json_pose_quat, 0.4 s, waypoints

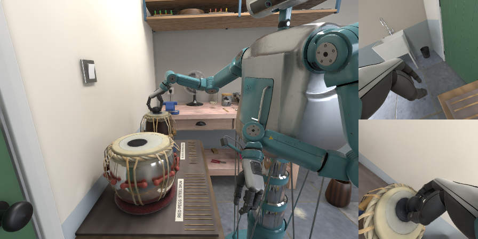R 519 -453 295, 1 0 -100, 98 -21 1, 41, tips 15 18 124, 21 74 125, 3 74 125. L 270 238 140, 34 0 -94, 0 -100 0, 11, tips 15 -29 125, 15 -65 126, 6 -44 74. Base. Camera 482 638 526, -10 -96 -27, -99 11 -3
{"right": {"position": [0.519, -0.453, 0.295], "rotation": [0.002, 0.777, 0.629, 0.002], "gripper": 0.041, "thumb": [0.015, 0.018, 0.124], "index": [0.021, 0.074, 0.125], "middle": [0.003, 0.074, 0.125]}, "left": {"position": [0.270, 0.238, 0.140], "rotation": [0.000, -0.985, 0.000, -0.175], "gripper": 0.011, "thumb": [0.015, -0.029, 0.125], "index": [0.015, -0.065, 0.126], "middle": [0.006, -0.044, 0.074]}, "base": [0.000, 0.000, 0.000]}

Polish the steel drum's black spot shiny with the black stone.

{"right": {"position": [0.490, -0.438, 0.285], "rotation": [0.002, 0.779, 0.627, 0.001], "gripper": 0.026, "thumb": [0.020, 0.059, 0.110], "index": [0.020, 0.047, 0.117], "middle": [0.005, 0.060, 0.121]}, "left": {"position": [0.271, 0.238, 0.140], "rotation": [-0.001, -0.985, -0.001, -0.173], "gripper": 0.010, "middle": [0.006, -0.044, 0.075]}}
